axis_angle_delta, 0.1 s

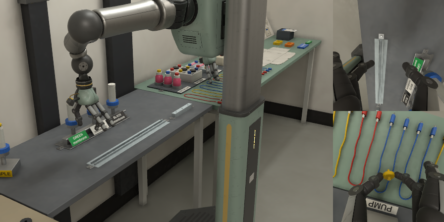R 330 -659 52, -36 -10 -93, -34 94 3, 23, tips 0 -20 145, 23 84 142, 0 20 147, -23 81 144. L 329 407 151, -3 1 -100, 100 0 -3, 65, tips 0 42 145, 23 -103 129, 0 -41 147, -23 -103 129. Base. Camera -738 1492 806, 51 -77 -38, -84 -55 -1

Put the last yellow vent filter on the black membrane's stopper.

right position: 0.2 0.9 0.3; rotation: 0.24 -0.51 0.83 3.1; gripper: 0.8; thumb: 0.0 0.9 -0.3; index: 0.0 -0.5 0.2; middle: 0.0 -1.2 -0.5; ring: 0.0 -0.1 0.0
left position: 0.0 0.0 0.0; gripper: 6.6; thumb: 0.0 0.1 -0.1; index: 0.0 0.0 0.0; middle: 0.0 0.0 0.0; ring: 0.0 0.0 0.0
base: 0.0 0.0 0.0
